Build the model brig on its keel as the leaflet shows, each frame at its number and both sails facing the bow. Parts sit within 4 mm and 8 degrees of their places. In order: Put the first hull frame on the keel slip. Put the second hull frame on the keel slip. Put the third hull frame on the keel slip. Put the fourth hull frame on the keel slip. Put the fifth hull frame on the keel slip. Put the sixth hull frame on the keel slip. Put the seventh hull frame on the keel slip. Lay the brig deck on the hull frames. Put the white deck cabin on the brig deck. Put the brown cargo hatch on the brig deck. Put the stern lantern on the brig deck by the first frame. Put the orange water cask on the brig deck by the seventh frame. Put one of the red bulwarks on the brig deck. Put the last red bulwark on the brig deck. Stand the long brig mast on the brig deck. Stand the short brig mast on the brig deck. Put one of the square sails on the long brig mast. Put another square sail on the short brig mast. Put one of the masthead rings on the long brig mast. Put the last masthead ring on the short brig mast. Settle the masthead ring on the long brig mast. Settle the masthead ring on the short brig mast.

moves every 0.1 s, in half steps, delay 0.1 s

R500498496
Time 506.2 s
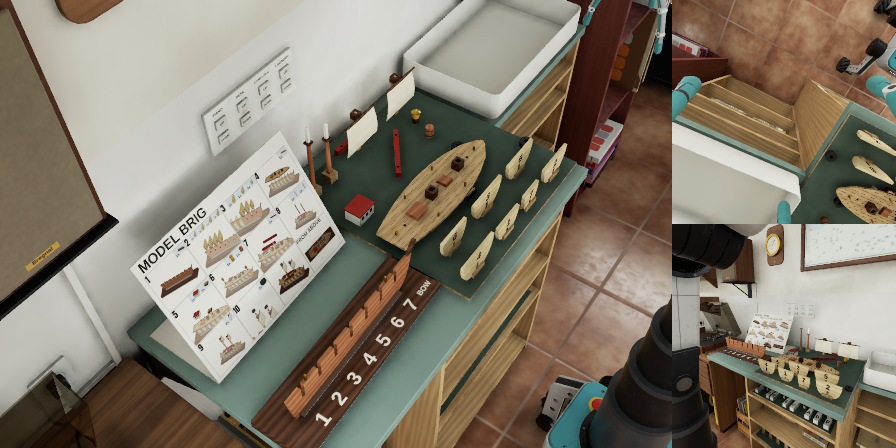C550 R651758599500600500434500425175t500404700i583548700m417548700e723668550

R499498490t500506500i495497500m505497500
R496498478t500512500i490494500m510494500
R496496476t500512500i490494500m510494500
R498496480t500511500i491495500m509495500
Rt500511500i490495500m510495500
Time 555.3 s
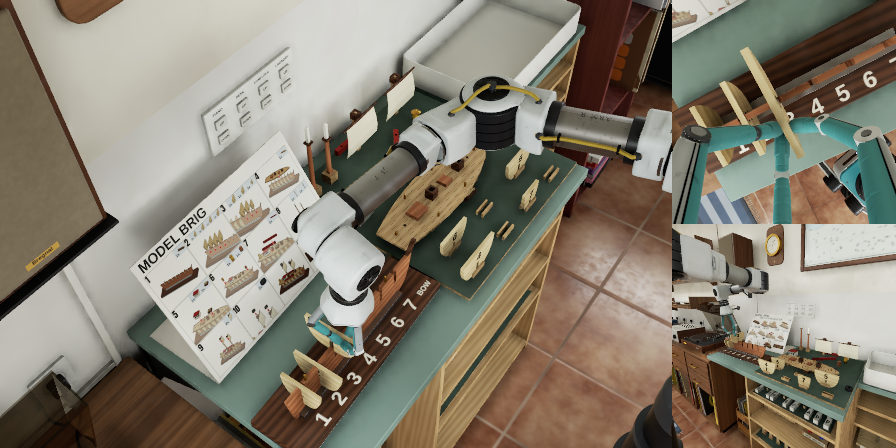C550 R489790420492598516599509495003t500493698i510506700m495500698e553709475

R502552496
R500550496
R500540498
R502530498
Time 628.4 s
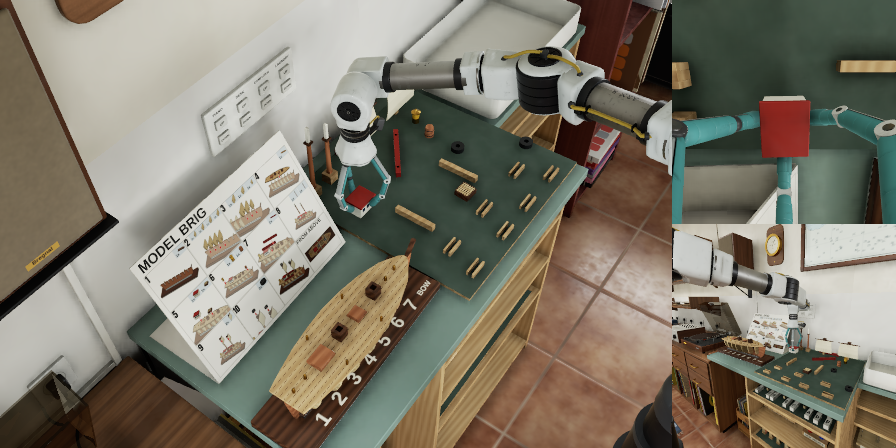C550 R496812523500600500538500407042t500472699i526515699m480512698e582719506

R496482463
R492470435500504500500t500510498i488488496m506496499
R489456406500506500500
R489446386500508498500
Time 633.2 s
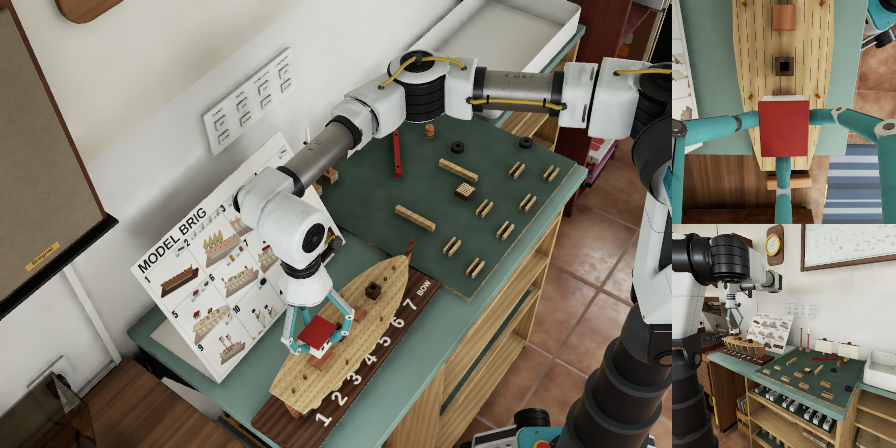C550 R477780417502600499540498408042t500471699i526514699m479511699e525706492

R502506496500500502500
R503522494500500504500
R505536492
R505542492500502504500
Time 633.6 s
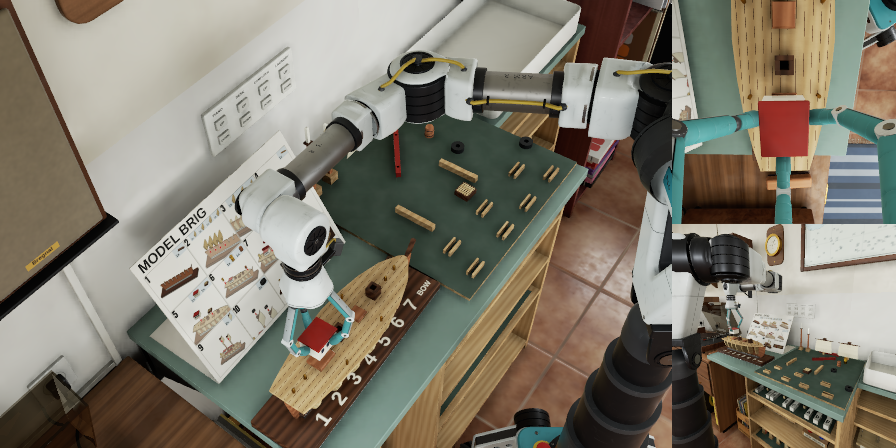C550 R477782417501600498540498408042t500471699i526514699m479511699e525707492

R503536494500502504500
R502528496
R502520498
R502514498
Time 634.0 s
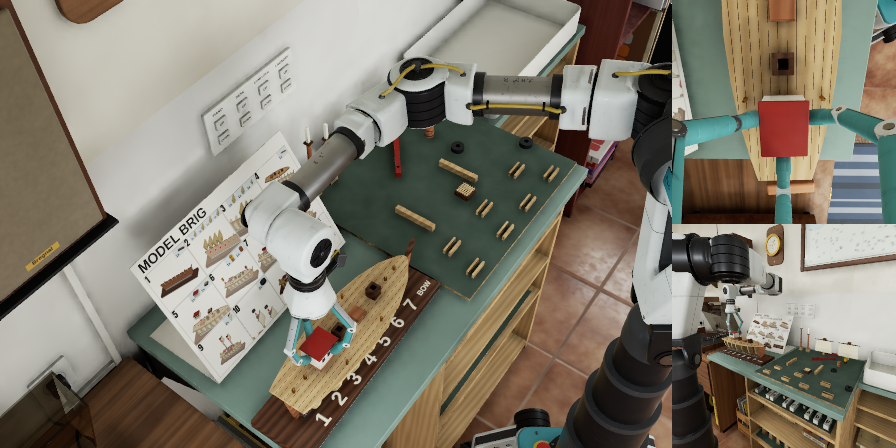C550 R477788416500600498539498408042t500471699i526514699m479511699e526710492

R502510498
R502510498
R502510498
R502510496
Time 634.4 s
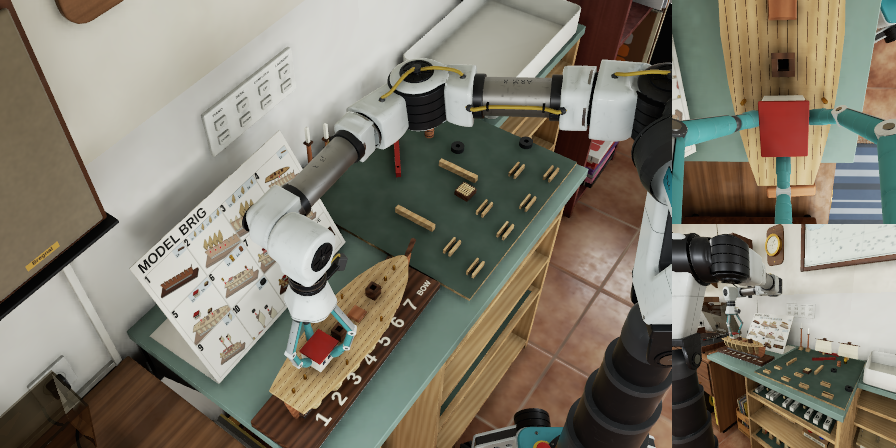C550 R477791416499600498539499408042t500471699i526514699m479511699e526712492

R502510496
R502508496
hold
hold
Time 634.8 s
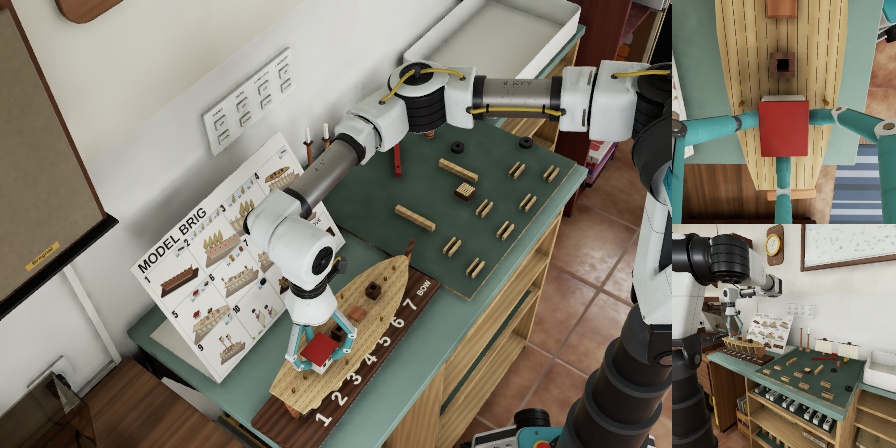C550 R477793416500600498539499408042t500471699i526514699m479512699e526712492

hold
R502498498
hold
hold
R502500500
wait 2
Rt501510498i490489497m503497499
Rt500505499i495495499m501499500
R502498500t500499500i501500500m500501500
Ri501500500m499501500
Rt500498500i501500500m499501500
Rt500498500i502500500m498501500
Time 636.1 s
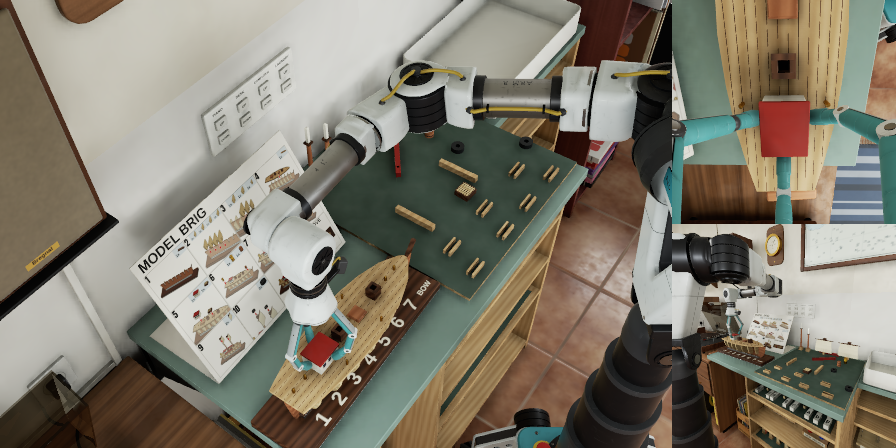C550 R477793417500600498539498408045t500470699i527515699m478513699e526713492

Rt500497500i503501500m497501500
Rt500492500i508504500m490506500
Rt500494500i506504500
Ri503502500m493504500
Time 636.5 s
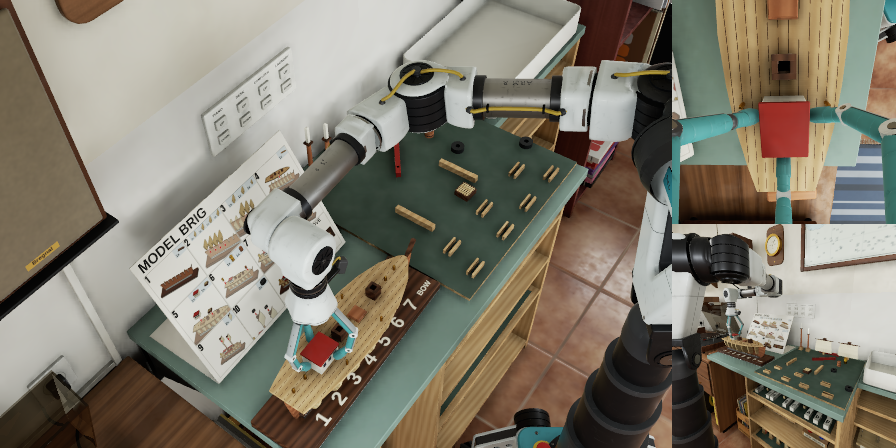C550 R477793417499600498539498408059t500463699i533518699m471516699e526713492

hold
hold
R502476496t500499501
R502458498
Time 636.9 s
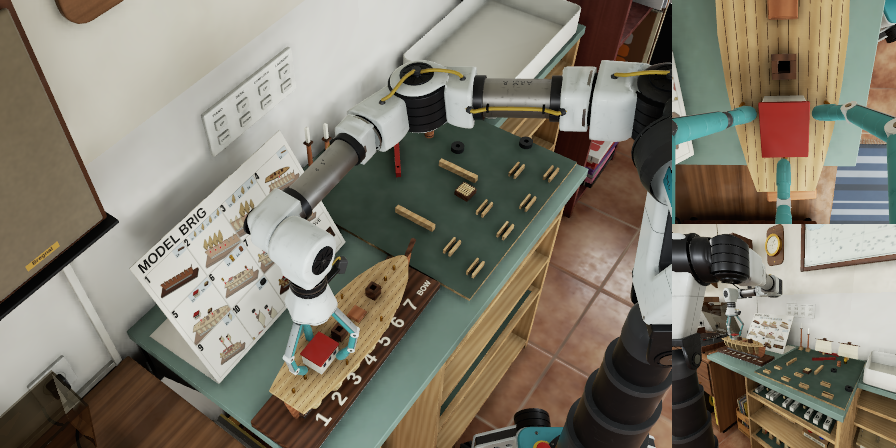C550 R477793417499600498539498408064t500462699i534519699m467519699e526713492

R502450498m500501500
R506458505t500503500i498499501m502499501
R510466519500498500500t500506500i496498501m504498501
R518472538i496498500m504498500
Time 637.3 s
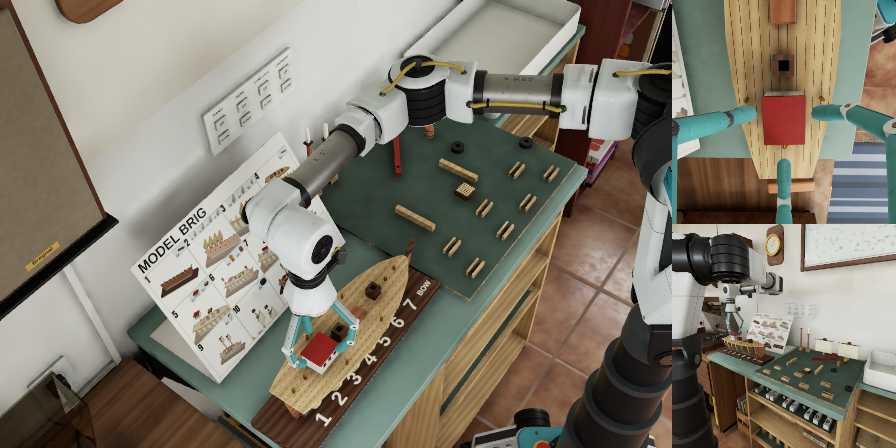C550 R477786417499600498539499408062t500463700i533518700m468519700e526709493

R534476568502494500500t500502499
R545480593502492500500t500506498i492496498m508495498
R555486614502490500500t500501500i498499500m501499500
R562494625500490498500t500503500i496498500m504498500
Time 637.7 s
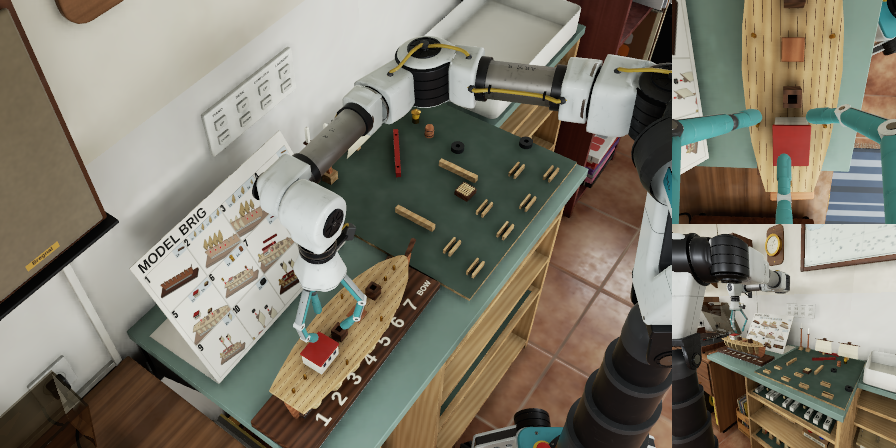C550 R483782431499600499543499410047t500470699i526515699m475514699e531707507

R568502627500490498500t500498501i502502501m497502501
R570506627500488498500
R572510626502488498500
R574512624502488498500
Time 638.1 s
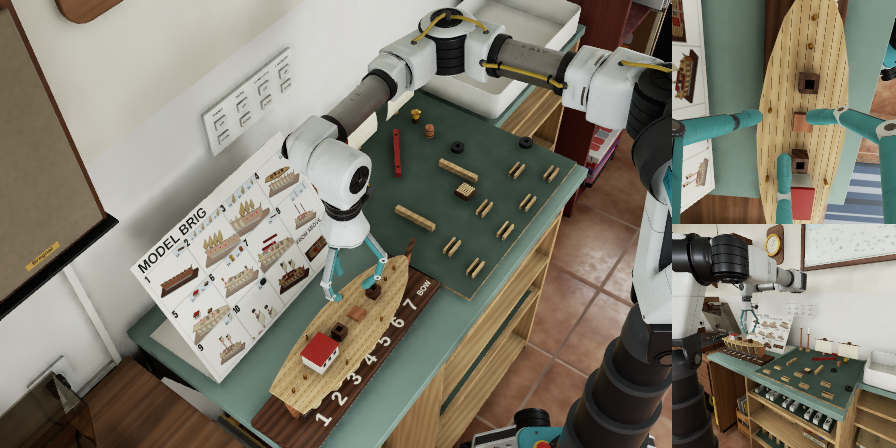C550 R492783449499600498548499412051t500468699i527516699m472516700e540707522

R576516622502488498500i501500500
R577516620502486500500e609492597
R579518620502486500500
R579520618502486500500
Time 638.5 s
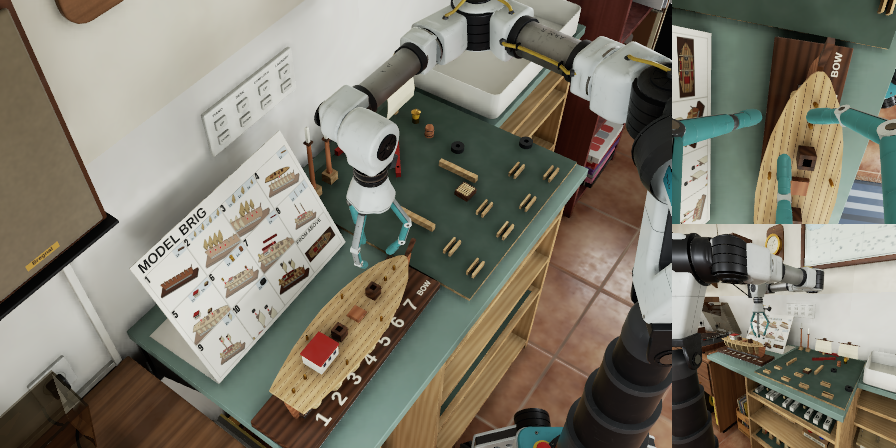C550 R505786473499600499555500416052t500468700i528516699m472516700e561707543

R583526617500486498500
R583530613500486498500
R586536611500486498500
R586542607502486498500
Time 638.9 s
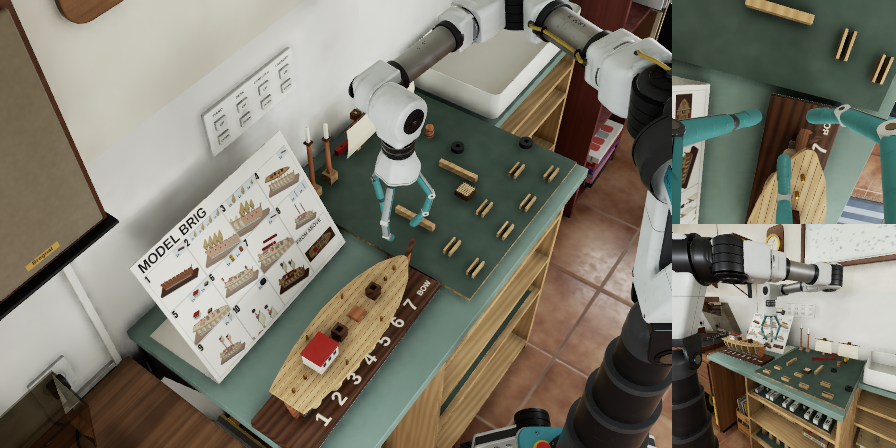C550 R517790490500600499561499420052t500468700i528516699m472516700e576707552

R586548605502486500500
R586554601502486500500
R589558599502486500500
R589558597502486500500
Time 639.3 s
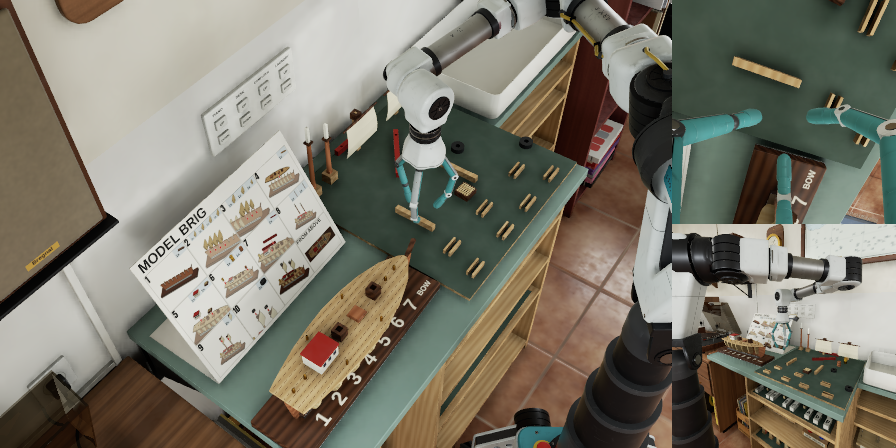C550 R531799507500600499567500426052t500468700i528516699m472516700e597706560

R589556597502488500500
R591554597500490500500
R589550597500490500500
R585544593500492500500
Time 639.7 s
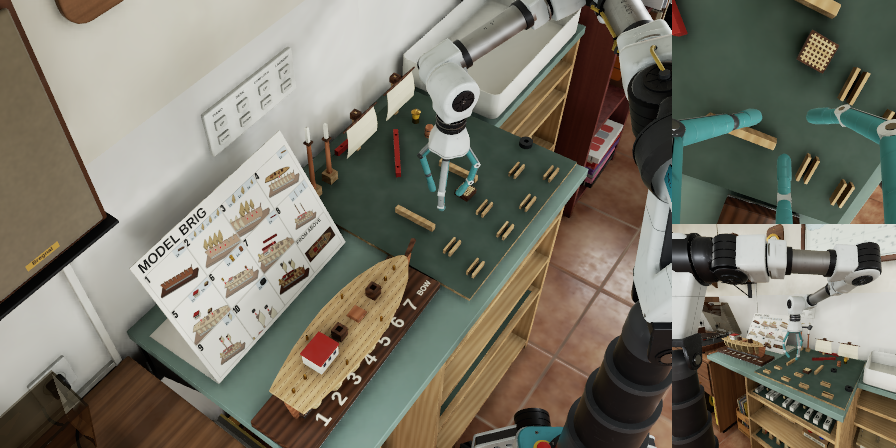C550 R545808523500600499572500430052t500468700i528516699m472516700e616703562

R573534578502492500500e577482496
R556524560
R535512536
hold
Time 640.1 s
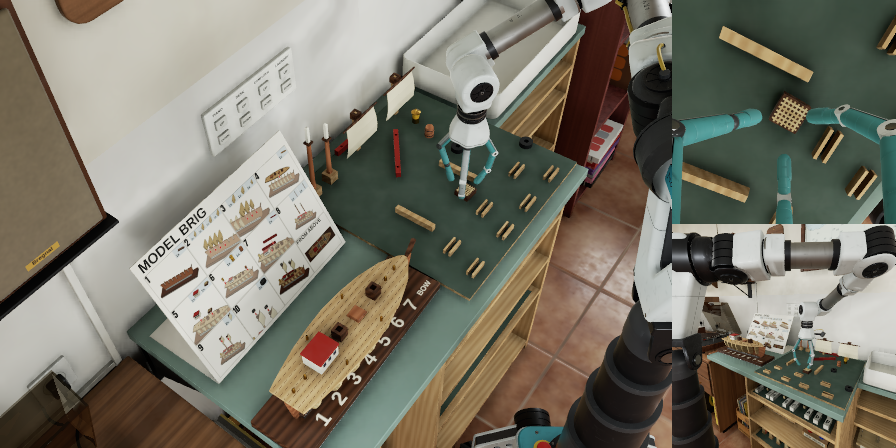C550 R556814536500600500574500433052t500468700i528516699m472516700e630699562

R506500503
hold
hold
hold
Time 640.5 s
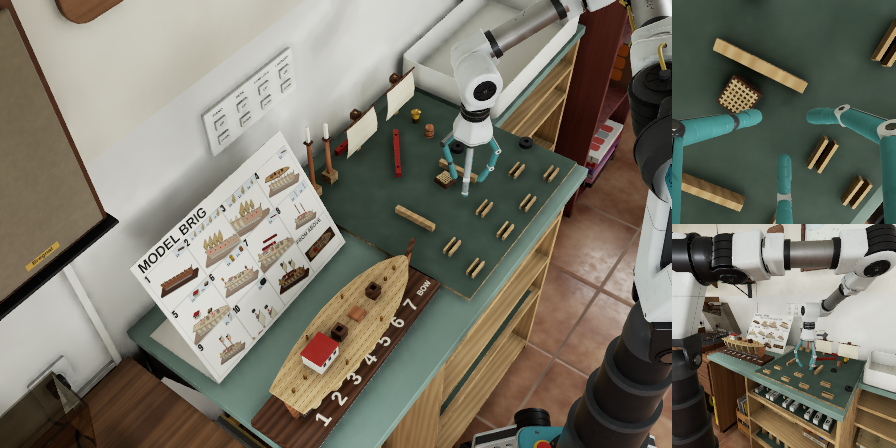C550 R557815538500600500575500433052t500468700i528516699m472516700e632698561

hold
hold
R500498496
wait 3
R487490511500504496500
R471486525499508490500
R454484540500514484500
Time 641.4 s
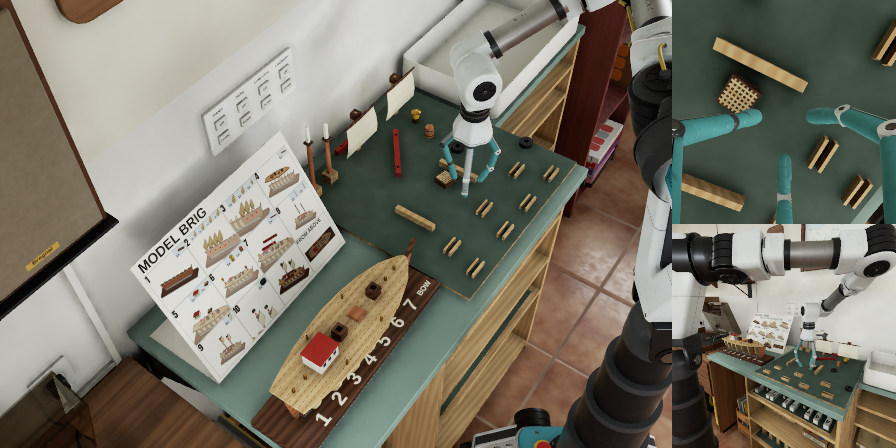C550 R557815538500600500574500433052t500468700i528516699m472516700e630699562

R448490543500518482500
R450500539500518484500
R459506532499514488500
R474506522501508492500
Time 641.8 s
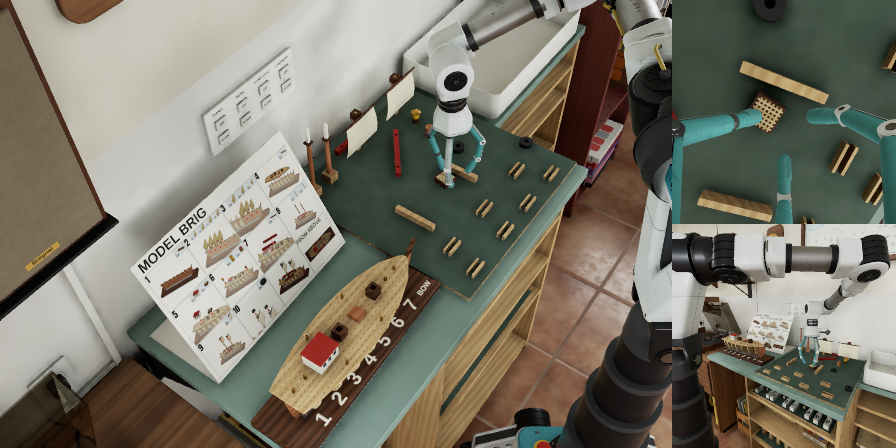C550 R550813545509600499568493427052t500468700i528516699m472516700e622701562

hold
R498498502
hold
hold
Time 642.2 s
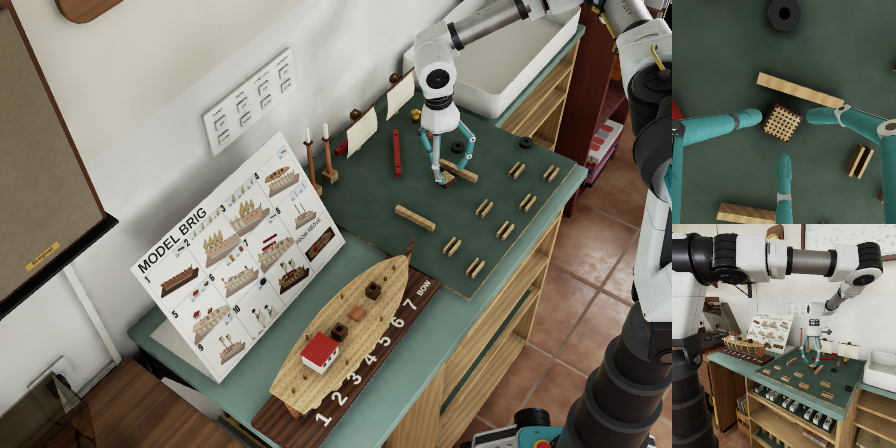C550 R546815548513599499565491425052t500468700i528516699m472516700e616703562

R502506496
R504516496502500502500
R504526498
R502530498
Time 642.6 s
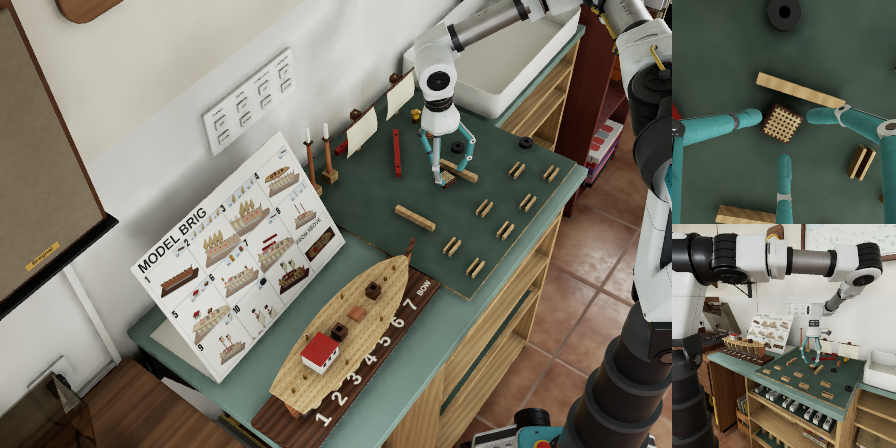C550 R547817548512599499565492425052t500468700i528516699m472516700e616703562

R502526498
R500520498
R502512498
hold
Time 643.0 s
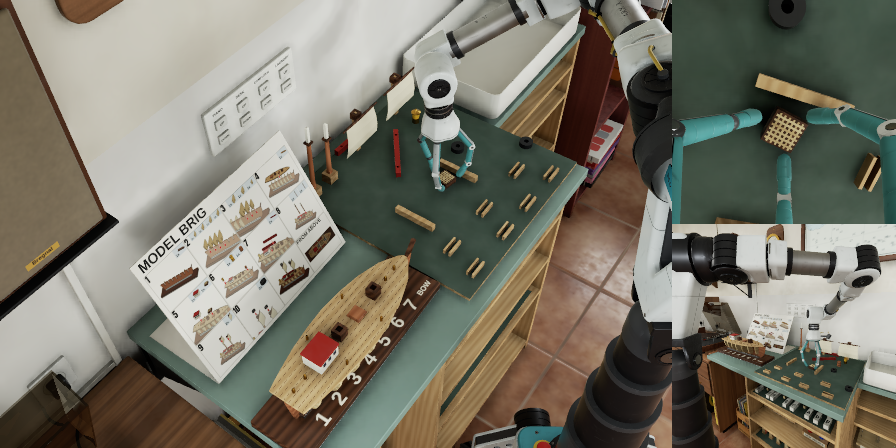C550 R547821548512599500565492425052t500468700i528516699m472516700e615704562

hold
Rt500503500i498499500m503498500
Rt500505500i496498500m504497500
Rt500505500m504497500
Rt500505500i496497500m504498500
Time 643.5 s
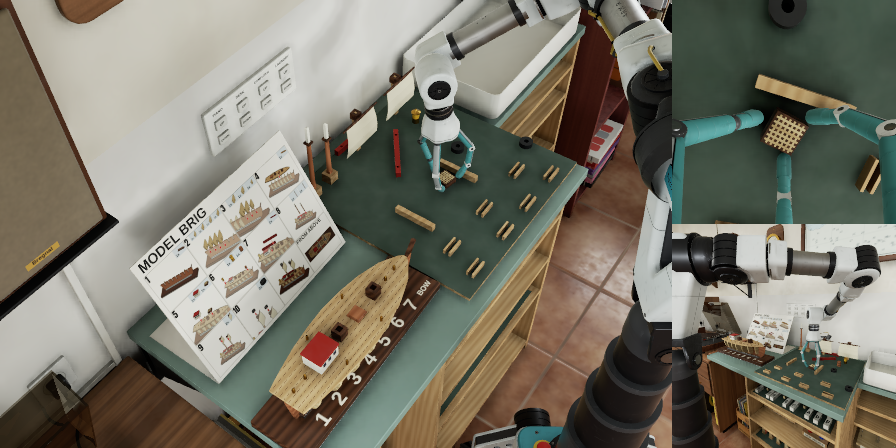C550 R547821548512599500565492425047t500471699i526515699m475515700e614704562

Rt500504500i496497500m504498500
Rt500503500i496498500m504498500
Rt500503499i495498499m506497499
Rt500508497i488494496m512494496
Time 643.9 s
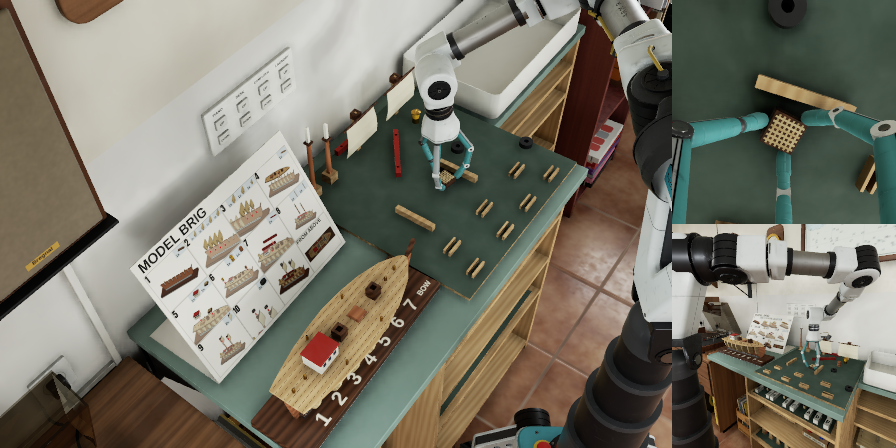C550 R547821548512599500565492425039t500476700i524513700m477513700e614704562

Rt500513496i482490494m518490494
hold
R502496498t500507498i482493494m519493494
R502492498t500500501i484499496m516499495
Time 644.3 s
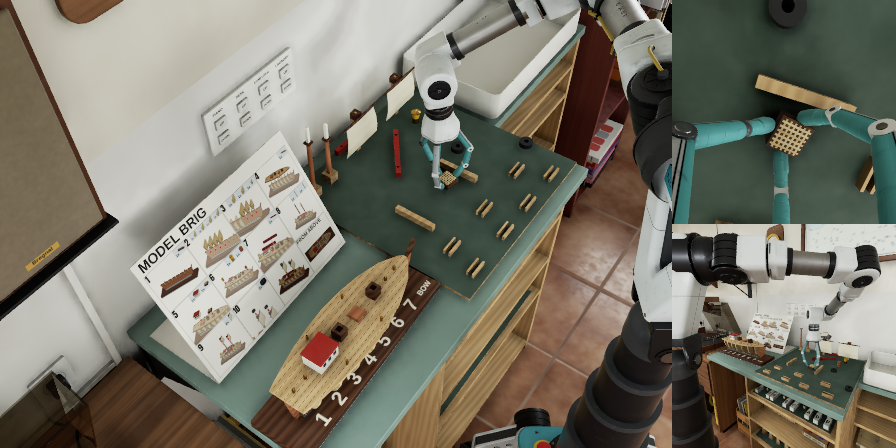C550 R547821548512599500565492425029t500485697i522508699m478508699e614704562

R502486498t500495502i488502498m513502497
R502478496t500493502i491504498m510504498
R502472496t500496500i495501499m506500499
R502470496t500496501i496501501m502501501
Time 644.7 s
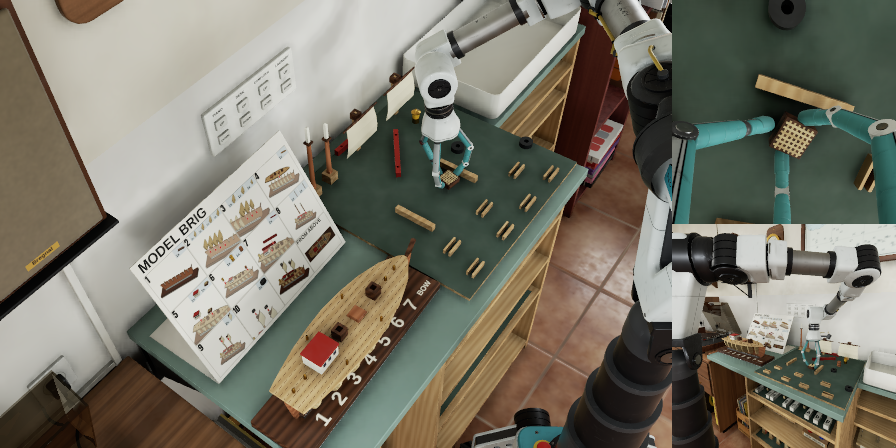C550 R547820548512599500565492425033t500481698i523511699m479511699e615704562

R502470498
R502478498i495500500
Ri494499499m505500499
hold
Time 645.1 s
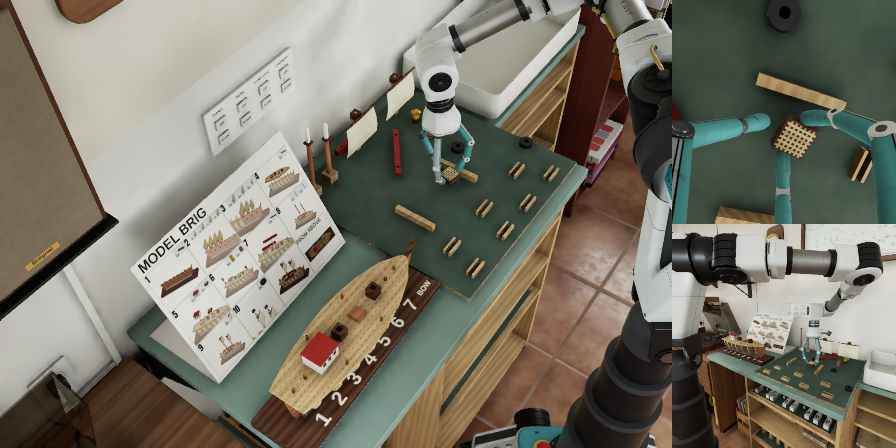C550 R547816548512599500565492424037t500477699i523512700m477512700e617703562

Ri494499499m506500499
Ri493499498m507499499
hold
R495492485i492499498m508499498
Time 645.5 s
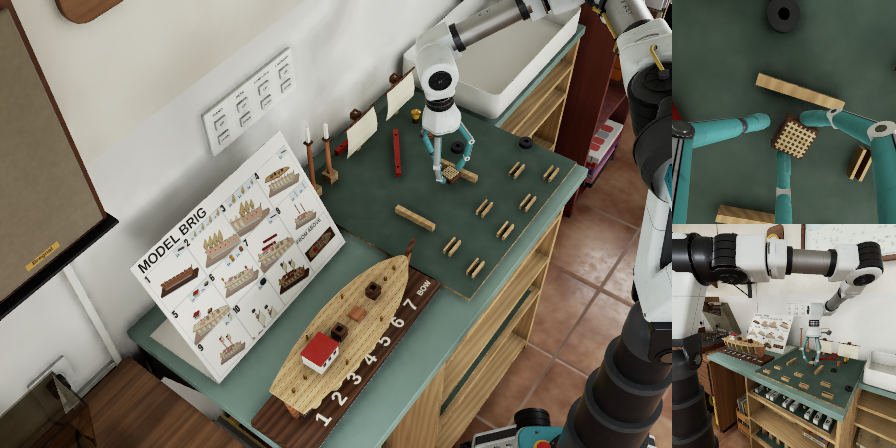C550 R547815548512599500565492425037t500477699i522512700m477512700e617703562

R485482464i492499498m509498498
R472468437
R458456411i491499498m510498498
R448448394
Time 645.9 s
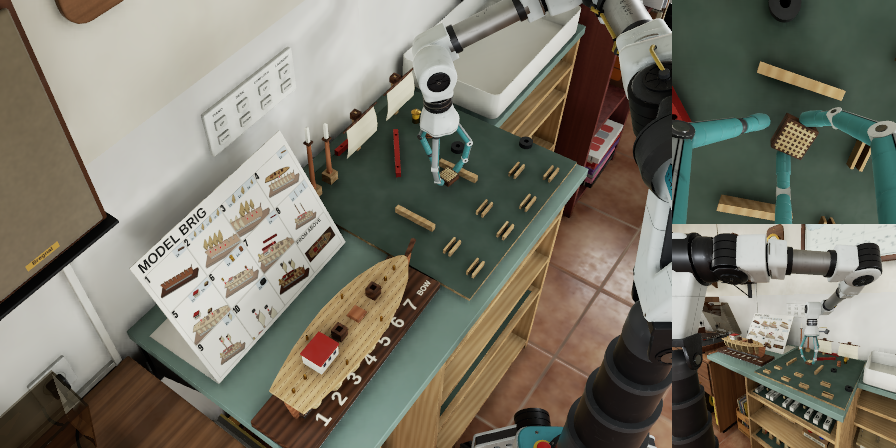C550 R544813542512599500565492425037t500477699i522512700m477512700e613704562

R439446383m511498497
R433444383i490498498
R427444384m512498497
R425444384498498500500i489498497e398508478
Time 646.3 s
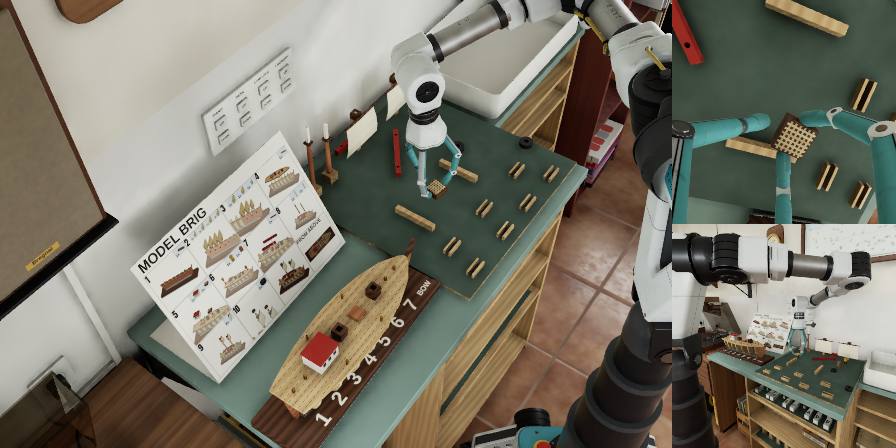C550 R534804524512599500565492424036t500477699i522512700m478512700e600706560

R427446384498496500500i488498497m512498497
R429446382498494502500
R436446379498492502500i488498497m513498497
R440444375498490502500i487498497
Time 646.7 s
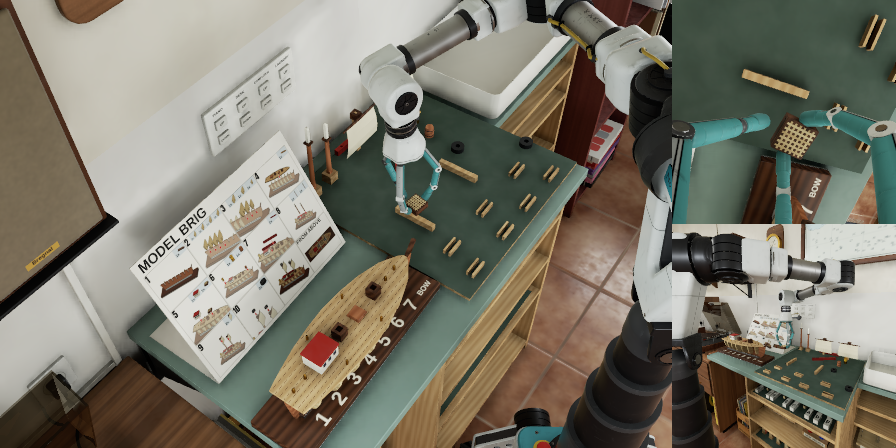C550 R523797508512599499566492426036t500477699i522512700m478512700e587707557

R444444374498488502500m514497496
R444448374496488502500i486498496e403494448
R444452372496488502500
R442458372496488504500i485498496m515498496
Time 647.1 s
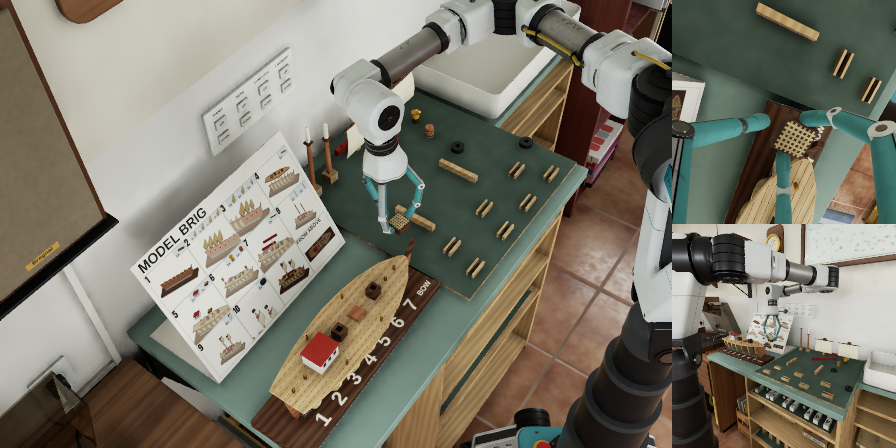C550 R512787485511599498571491431036t500477699i522512700m478511700e565707546

R441466370496488504500
R439478369496488504500i485498496
R438492371496488502500i484498496m516498496
R444510378498490502500
